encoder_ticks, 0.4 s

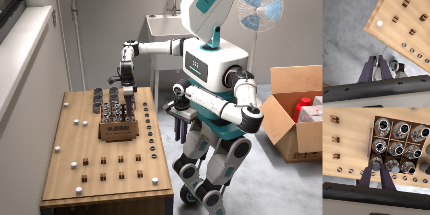R joints 85 36 -82 102 87 -96 86, 448 -143 161, -1 0 -100, -34 -94 0, 25. L joints 90 60 -79 125 96 -99 86, 362 239 206, 0 0 -100, 36 -93 0, 20. Torso joints 349. Base. Camera 1030 1347 1145, -39 -76 -51, -89 46 0
3012,2459,1111,3213,3041,960,3025,25,3072,2733,1144,3471,3142,927,3029,20,349,0,0,2048

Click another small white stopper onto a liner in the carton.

3011,2460,1112,3216,3040,960,3027,0,3073,2732,1145,3469,3144,925,3029,20,349,0,0,2048
